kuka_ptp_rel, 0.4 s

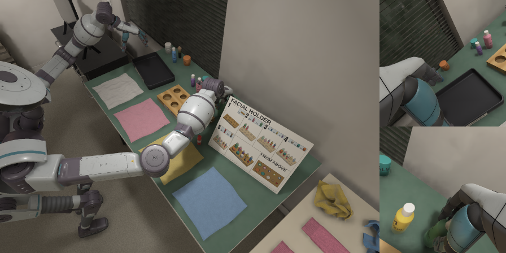R joints 121 21 -74 58 -114 64 -160, 1040 -70 87, 0 0 -100, 96 29 0, 35, tips 22 28 153, 30 83 154, 6 84 154. L joints 89 64 -17 109 66 -98 25, 710 459 241, 0 0 -100, -100 0 0, 119, tips 22 14 152, 30 -130 154, 6 -130 154. Torso joints 276. Base. Camera 506 -806 1054, 25 55 -80, 91 -42 -1

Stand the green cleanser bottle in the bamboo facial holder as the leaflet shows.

R: PTP_REL {A1 2.62, A2 0.40, A3 0.36, A4 1.38, A5 0.57, A6 3.15, A7 1.68}
R: GRIP(20.0)
L: PTP_REL {A1 -0.03, A2 0.06, A3 0.05, A4 0.08, A5 0.05, A6 -0.01, A7 0.04}
